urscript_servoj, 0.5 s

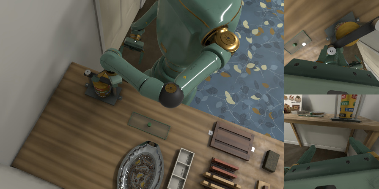R joints -26 13 -8 95 133 -51 52, 290 -111 768, 63 76 -13, 76 -59 26, 110. L joints 101 22 -104 96 -114 92 40, 475 76 975, -1 0 -100, -8 -100 0, 27. Torso joints 353. Base. Camera 660 576 2083, -23 -32 -92, -88 47 6
servoj([-0.4546, 0.2278, -0.1422, 1.6547, 2.3188, -0.8850, 0.9158]) # right
rq_move(0) # right
servoj([1.7546, 0.3924, -1.8209, 1.6676, -1.9978, 1.6067, 0.7028]) # left
rq_move(192) # left
set_torso([0.353])
set_base([0.000, 0.000, 0.0000])

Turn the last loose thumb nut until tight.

servoj([-0.4541, 0.2280, -0.1433, 1.6556, 2.3165, -0.8827, 0.9169]) # right
servoj([1.8247, 0.3765, -1.9160, 1.6675, -1.8978, 1.5087, -0.3564]) # left
rq_move(215) # left
